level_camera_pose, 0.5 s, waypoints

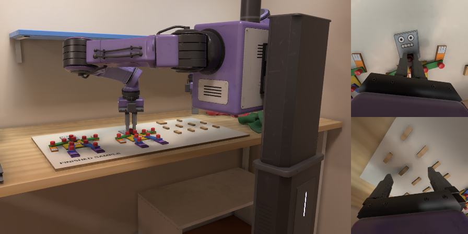R 90 235 1363, 0 100 0, -5 0 -100, 94. L -174 286 1207, -3 99 12, 98 1 22, 15. Base. Camera 321, 0 19 98, 100 -1 0
R522559591500600500495500400094 L457572552497599512598501522015 B500500500

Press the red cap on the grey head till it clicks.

L457571552498599511598500522030
